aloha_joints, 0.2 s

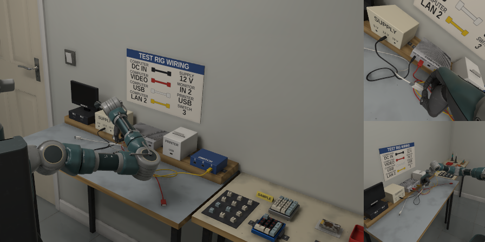R joints -38 70 59 108 52 -97 66, 358 -579 97, 4 14 -99, 32 -94 -13, 0, tips 16 40 106, 19 52 109, 7 45 63, -10 43 56, -22 41 51. Torso joints 593. Base. Camera -1080 165 903, 73 -55 -39, -58 -81 5
[-0.671, 1.215, 1.029, 1.880, 0.916, -1.691, 1.154, 0.00, 0.016, 0.040, 0.106, 0.019, 0.052, 0.109, 0.007, 0.045, 0.063, -0.010, 0.043, 0.056, -0.022, 0.041, 0.051, 0.593, 0.000, 0.000, 0.000]

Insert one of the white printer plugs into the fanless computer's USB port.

[-0.625, 1.256, 1.006, 1.784, 1.029, -1.812, 1.303, 0.00, 0.023, 0.068, 0.081, 0.027, 0.023, 0.080, 0.007, 0.045, 0.063, -0.011, 0.042, 0.057, -0.021, 0.041, 0.051, 0.593, 0.000, 0.000, 0.000]
